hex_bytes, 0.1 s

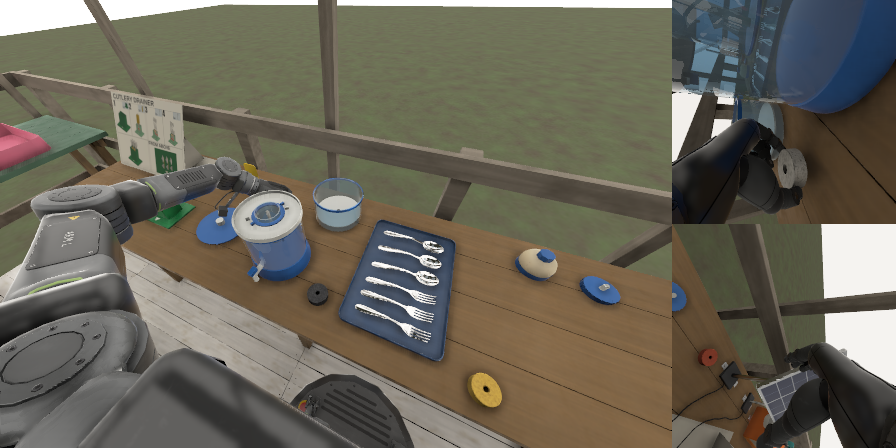R 759 255 105, 62 76 -20, 31 0 95, 96, tips 15 -12 123, 21 106 124, 4 106 125, -13 107 122, -28 104 102. L -180 536 558, 27 82 50, -88 -1 48, 31, tips 15 -15 124, 15 -78 126, 6 -44 70, -10 -40 62, -21 -40 56. Base. Head 24 45. Camera 576, -2 75 67, 100 3 0

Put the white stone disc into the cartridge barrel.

7FF7FA7FC8008008000008008008008008008008008008008008008008008008007527FB7207E58017DDD378008008008008008008007FF7E78008007F4800800800800800800800800
